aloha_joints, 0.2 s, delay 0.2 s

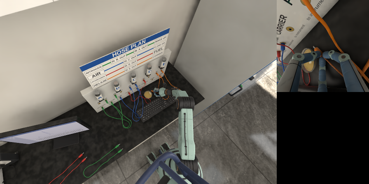R joints 36 57 82 -96 -45 -131, 601 -257 12, 65 34 -68, -60 -32 -73, 6, tips 0 -15 144, 9 3 142, -9 3 142. Torso joints 268. Base. Camera 168 243 1216, 39 -26 -89, -53 -85 1
[0.620, 0.989, 1.434, -1.679, -0.790, -2.293, 0.04, 0.000, -0.015, 0.144, 0.009, 0.003, 0.142, -0.009, 0.003, 0.142, 0.268, 0.000, 0.000, 0.000]

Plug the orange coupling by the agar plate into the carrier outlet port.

[0.619, 0.975, 1.443, -1.688, -0.789, -2.282, 0.04, 0.000, -0.013, 0.144, 0.009, 0.005, 0.144, -0.009, 0.005, 0.143, 0.268, 0.000, 0.000, 0.000]
